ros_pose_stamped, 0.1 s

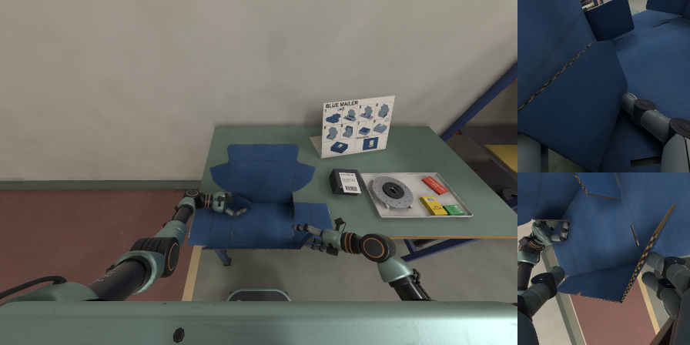R 340 -167 900, 36 66 -66, -27 -60 -75, 85, tips 0 -51 146, 12 52 146, -12 50 147. L 513 66 823, 8 -96 -28, -93 4 -37, 38, tips 0 27 144, 12 -31 147, -12 -26 147. Base. Head 0 52. Camera 124 -1 1545, 62 0 -78, 0 -100 0
right_pose: {position: {x: 0.3396, y: -0.1668, z: 0.9002}, orientation: {x: -0.888, y: 0.201, z: -0.111, w: 0.397}}
right_gripper: {position: 0.0851}
right_thumb: {thumb_x: 0.0000, thumb_y: -0.0512, thumb_z: 0.1455}
right_index: {index_x: 0.0115, index_y: 0.0521, index_z: 0.1462}
right_middle: {middle_x: -0.0115, middle_y: 0.0497, middle_z: 0.1465}
left_pose: {position: {x: 0.5129, y: 0.0658, z: 0.8227}, orientation: {x: 0.469, y: -0.650, z: 0.511, w: 0.311}}
left_gripper: {position: 0.0380}
left_thumb: {thumb_x: 0.0000, thumb_y: 0.0265, thumb_z: 0.1438}
left_index: {index_x: 0.0115, index_y: -0.0308, index_z: 0.1471}
left_middle: {middle_x: -0.0115, middle_y: -0.0264, middle_z: 0.1467}
base: {forward: 0.0000, left: 0.0000, turn_left: 0.000}
head: {pan: 0.000, tilt: 0.900}

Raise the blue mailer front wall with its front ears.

right_pose: {position: {x: 0.3604, y: -0.1420, z: 0.9115}, orientation: {x: -0.899, y: 0.154, z: -0.101, w: 0.396}}
right_gripper: {position: 0.0839}
right_thumb: {thumb_x: 0.0000, thumb_y: -0.0514, thumb_z: 0.1455}
right_index: {index_x: 0.0115, index_y: 0.0498, index_z: 0.1464}
right_middle: {middle_x: -0.0115, middle_y: 0.0499, middle_z: 0.1468}
left_pose: {position: {x: 0.5099, y: 0.0666, z: 0.8111}, orientation: {x: 0.468, y: -0.656, z: 0.509, w: 0.301}}
left_gripper: {position: 0.0436}
left_thumb: {thumb_x: 0.0000, thumb_y: 0.0353, thumb_z: 0.1458}
left_index: {index_x: 0.0115, index_y: -0.0243, index_z: 0.1468}
left_middle: {middle_x: -0.0115, middle_y: -0.0266, middle_z: 0.1467}
base: {forward: 0.0001, left: 0.0000, turn_left: 0.000}
head: {pan: -0.002, tilt: 0.899}
